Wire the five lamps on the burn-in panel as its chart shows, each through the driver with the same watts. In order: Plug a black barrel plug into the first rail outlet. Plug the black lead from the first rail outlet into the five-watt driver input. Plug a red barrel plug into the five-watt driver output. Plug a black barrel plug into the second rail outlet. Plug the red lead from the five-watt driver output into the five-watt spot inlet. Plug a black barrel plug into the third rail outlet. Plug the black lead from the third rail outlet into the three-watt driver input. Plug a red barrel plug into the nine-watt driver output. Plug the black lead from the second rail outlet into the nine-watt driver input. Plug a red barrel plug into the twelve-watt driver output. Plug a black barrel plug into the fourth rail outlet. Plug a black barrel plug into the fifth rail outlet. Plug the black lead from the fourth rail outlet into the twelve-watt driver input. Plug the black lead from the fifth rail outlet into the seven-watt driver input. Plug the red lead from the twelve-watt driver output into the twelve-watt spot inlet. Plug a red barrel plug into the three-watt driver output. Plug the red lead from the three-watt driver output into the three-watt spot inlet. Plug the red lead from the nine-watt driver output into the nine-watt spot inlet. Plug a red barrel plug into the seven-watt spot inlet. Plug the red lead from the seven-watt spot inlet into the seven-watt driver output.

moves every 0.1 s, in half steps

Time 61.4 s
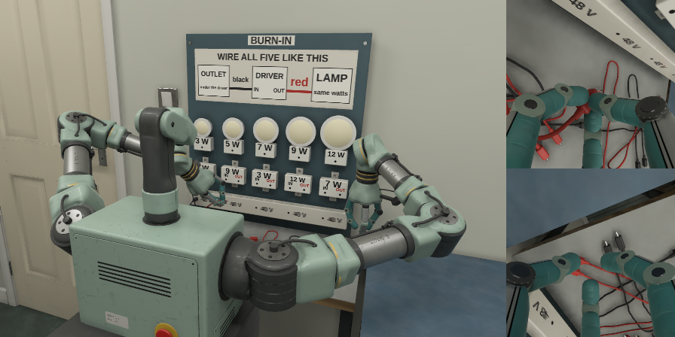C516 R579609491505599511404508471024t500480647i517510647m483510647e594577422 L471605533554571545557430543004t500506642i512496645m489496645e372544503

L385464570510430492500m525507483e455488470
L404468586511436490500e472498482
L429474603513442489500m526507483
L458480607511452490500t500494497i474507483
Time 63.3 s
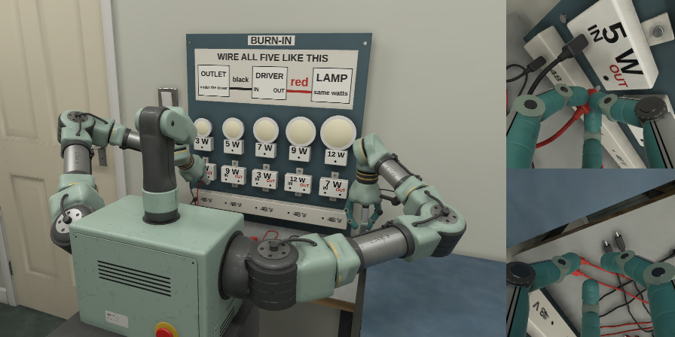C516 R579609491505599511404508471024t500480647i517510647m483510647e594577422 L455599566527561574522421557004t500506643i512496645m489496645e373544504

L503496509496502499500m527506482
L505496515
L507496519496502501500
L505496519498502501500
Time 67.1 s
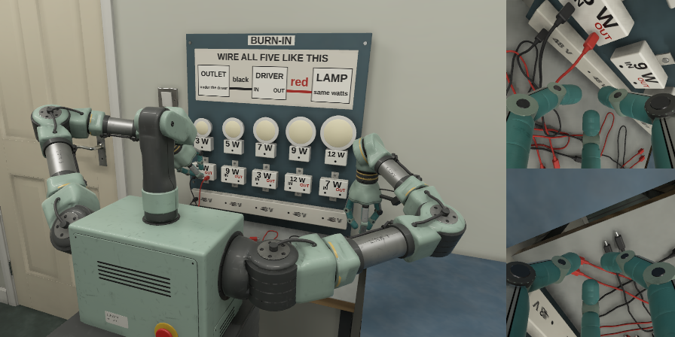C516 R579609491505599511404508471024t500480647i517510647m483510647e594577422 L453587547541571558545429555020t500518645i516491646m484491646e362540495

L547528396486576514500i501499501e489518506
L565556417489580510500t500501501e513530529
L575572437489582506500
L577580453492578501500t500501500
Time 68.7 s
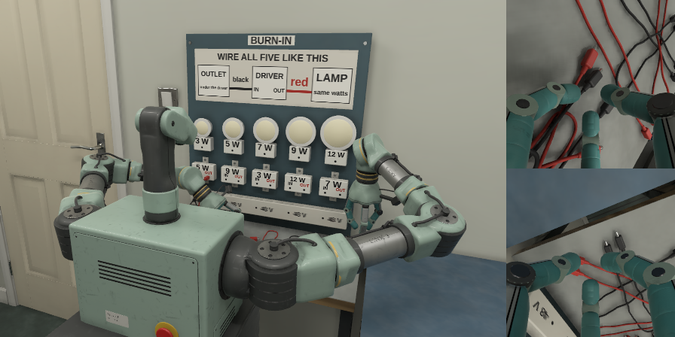C516 R579609491505599511405508471024t500480647i517510647m483510647e594577422 L486631528569570481567428483023t500520646i517490647m483490646e379578517

hold
hold
L509500495
L522502490
L533506486
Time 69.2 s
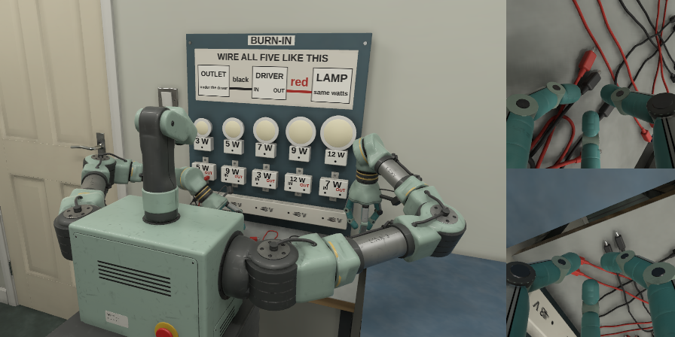C516 R579609491505599511404508471024t500480647i517510647m483510647e594577422 L488632528569569481567428483023t500520646i517490647m483490646e380579518

L537506484502498499500e535494509
L537508484
L537508484
L535510485500498500500
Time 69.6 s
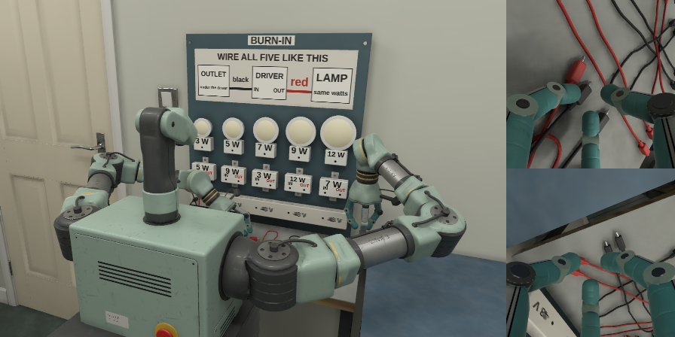C516 R579609491505599511404508471024t500480647i517510647m483510647e594577422 L495633526570569482567428483023t500520646i517490647m483490646e386578519

L532516488500498500500
L520520497
L506522504
L491518505
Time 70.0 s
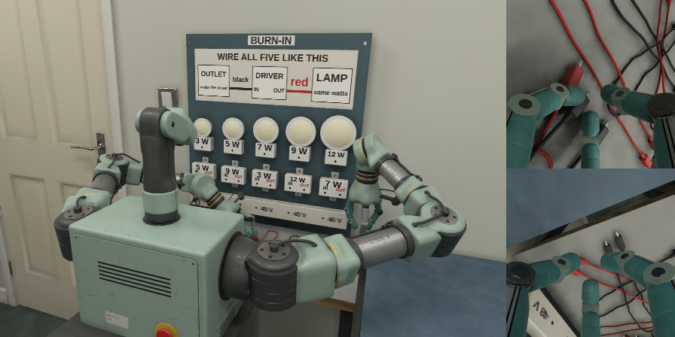C516 R579609491505599511405508471024t500480647i517510647m483510647e594577422 L498636525570570483567428483020t500520646i514494644m483490646e390579520

L484514502i504497502
Li505494503
Li507493503
Li507491504
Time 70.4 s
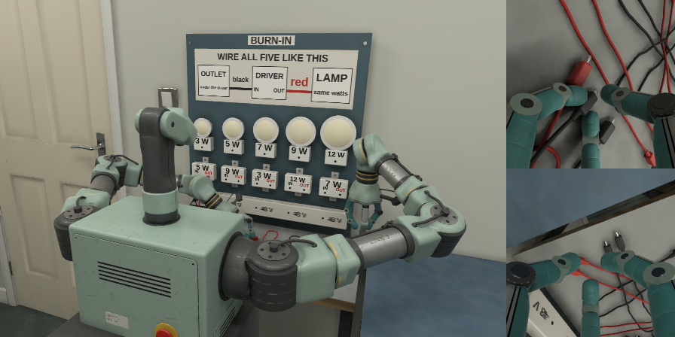C516 R579609491505599511404508471024t500480647i517510647m483510647e594577422 L496637525570569483567428483020t500520646i513495644m483490646e388580519

Lt500497500i502495504m503502500
L497504499t500496500i500497503m504502500
L497506499t500496500i499498502m504502500
L497506499t500496500i501498501m502501500
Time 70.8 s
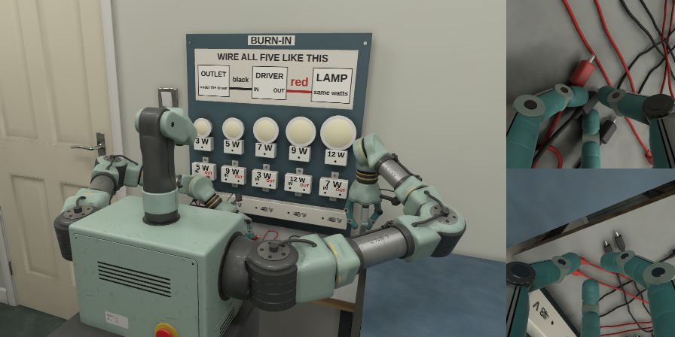C516 R579609491505599511405508471024t500480647i517510647m483510647e594577422 L496638526570569483567428483014t500516646i512495645m485492647e388580519

L499506498t500500501
Lt500496498i495500498m508504496
L499504498t500490494i487505493m516508490
Lt500483490i480509487m524513484
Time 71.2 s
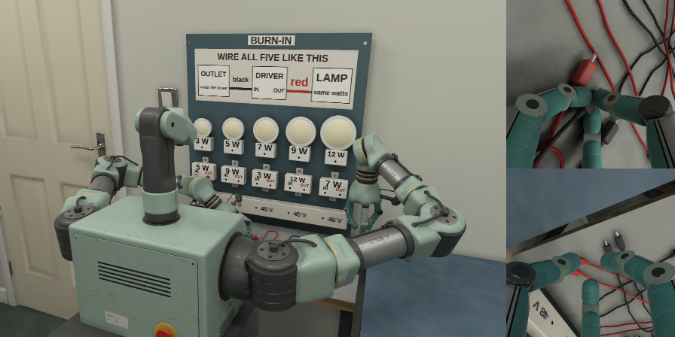C516 R579609491505599511405508471024t500480647i517510647m483510647e594577422 L496639526570570483568428483006t500509643i510499643m487495645e388580520

Li479508487m524512484
Lt500490494
Li479506487m524509485
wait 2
L497498499t500495497i489503494m513505493
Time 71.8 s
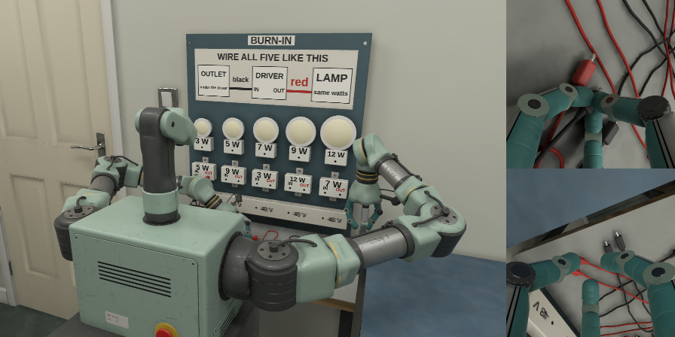C516 R579609491505599511405508471024t500480647i517510647m483510647e594577422 L496639526570569483567428483005t500508642i510500643m487496645e388581520

L497496499t500501500i499500500m500501500
L497494499t500502500i501499500m499499500
L499492498t500502500i502498500m498499500
L499488498t500502500i502498500m499499499
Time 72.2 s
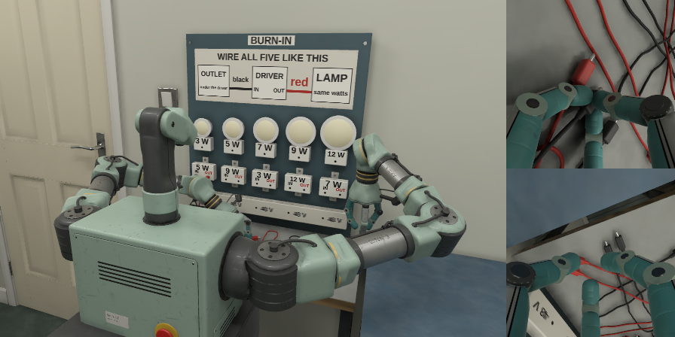C516 R579609491505599511404508471024t500480647i517510647m483510647e594577422 L496638526570570483568428483008t500510643i511500643m485495646e388580519

L499486498
L497486491i501499500
L495490485
L492496479t500503502i502497502m500498501
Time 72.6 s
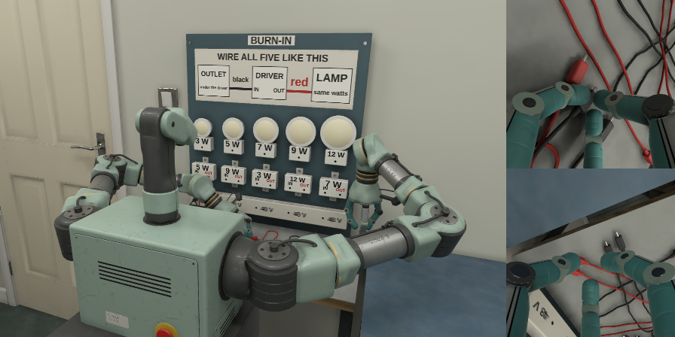C516 R579609491505599511405508471024t500480647i517510647m483510647e594577422 L496637525570570483568428483011t500512643i513498643m484495645e387579519

L492498477t500504502i502496502
L495502485
L497506492i501498500
L499508498
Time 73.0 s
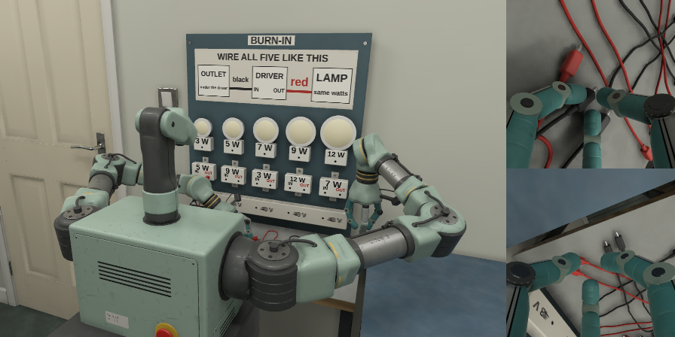C516 R579609491505599511405508471024t500480647i517510647m483510647e594577422 L495637523570569483567428483016t500515645i515495645m484493646e387579519

L500506500t500500502i498498502m503499501
L498504501t500499502m503500501
L497502499t500498501i497499501m504501500
L497502499i497500499m503501499
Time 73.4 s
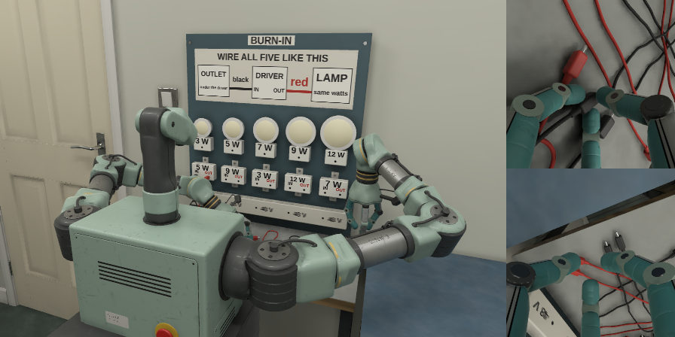C516 R579609491505599511404508471024t500480647i517510647m483510647e594577422 L495638523570570483568428483014t500514646i514494647m486493647e387579519

L499502498t500492496i488505494m511506494
L499502498t500486492i480510488m520510488
Lt500483490i475512483m525513483
hold
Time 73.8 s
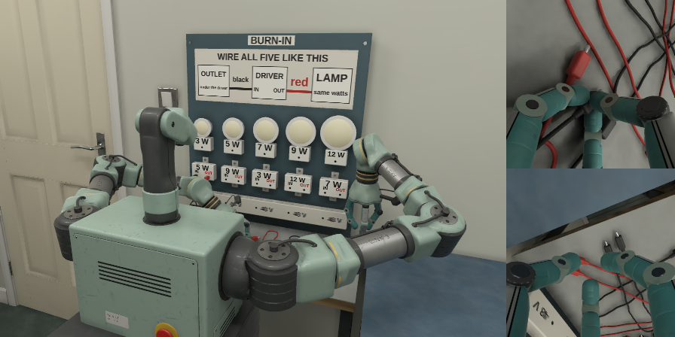C516 R579609491505599511405508471024t500480647i517510647m483510647e594577422 L495639523570570483568428483005t500507643i512497645m488496645e387580519

Lt500488493
hold
hold
Li477510485m523510485
L497492497
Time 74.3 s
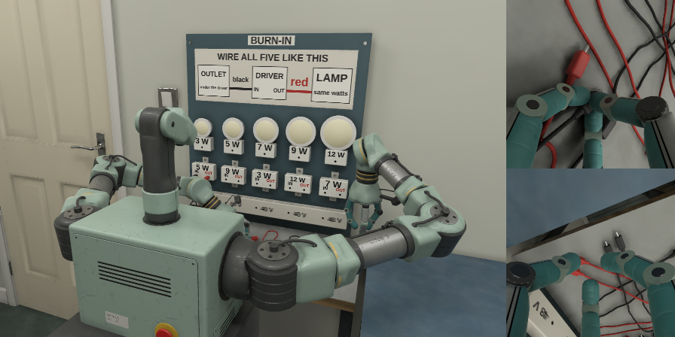C516 R579609491505599511404508471024t500480647i517510647m483510647e594577422 L495639523570569483567428483005t500507643i511497645m488497645e387580519

L496480495i476510484m524510484
L495466493500498500500
L497456492503496501500
L494446489503490503500
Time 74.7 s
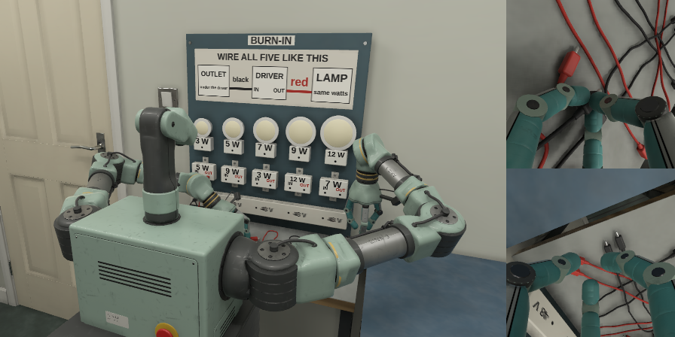C516 R579609491505599511405508471024t500480647i517510647m483510647e594577422 L495634522570570484568428484005t500507643i511497645m488497645e386577519

L491438488507482508500
L485430488509476512500e503398480
L481428488511470513500
L473432491512466515500
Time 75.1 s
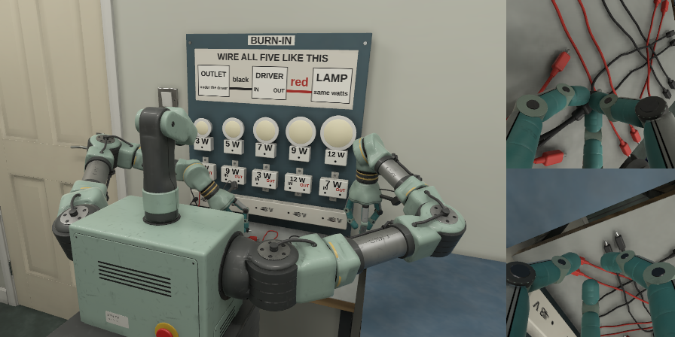C516 R579609491505599511405508471024t500480647i517510647m483510647e594577422 L493624521567574496574433490004t500507643i511497645m488497645e386563516

L466440493512462515500
L457448499514458514500
L448458504516454515500
L440468509518450515500
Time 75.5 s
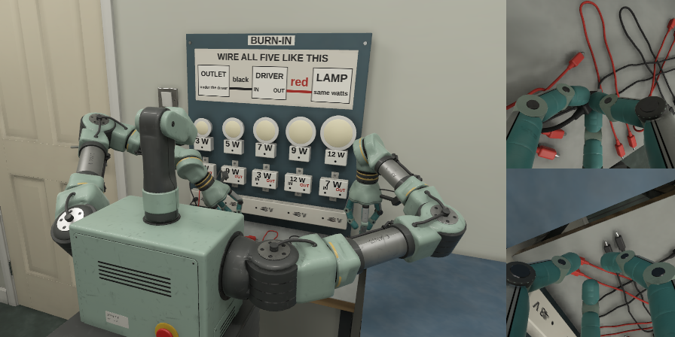C516 R579609491505599511404508471024t500480647i517510647m483510647e594577422 L486617522559579517580440502004t500507643i511497645m488497645e385546509

L431478515523444515500
L426488525526436514500
L422496537530430512500
L430504553535424509500e554466491
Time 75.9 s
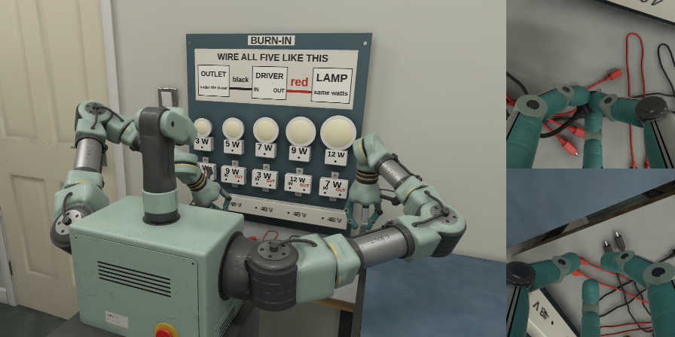C516 R579609491505599511404508471024t500480647i517510647m483510647e594577422 L474615527542579545580444522004t500507643i511497645m488497645e386538504

L445510571539422507500e586476503
L468518588542422504500e624490512
L491524603545426501500e652510519
L509528607544434499500
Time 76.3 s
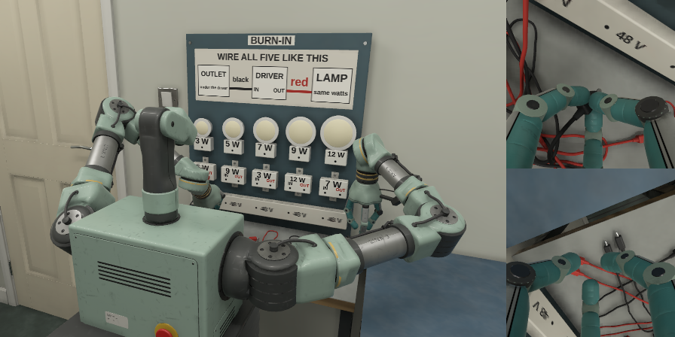C516 R579609491505599511404508471024t500480647i517510647m483510647e594577422 L468618542516566573568439540004t500507643i511497645m488497645e401535505

L520528601538446499500
L524524585527462499500
L522520571517476500500
L516514550511488500500
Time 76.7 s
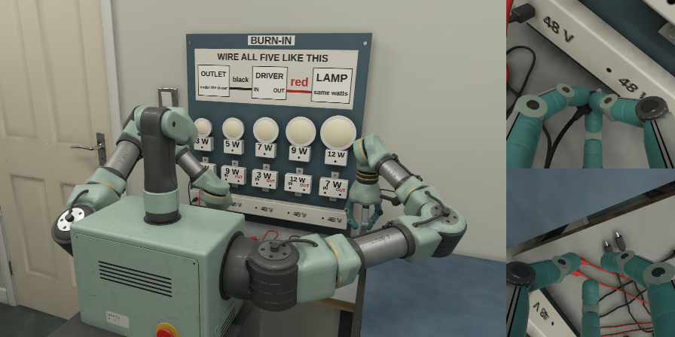C516 R580609491505599511405508471024t500480647i517510647m483510647e594577422 L472622556500554584559432544004t500507643i511497645m488497645e419541508

L508508529
L502502512
hold
hold
hold
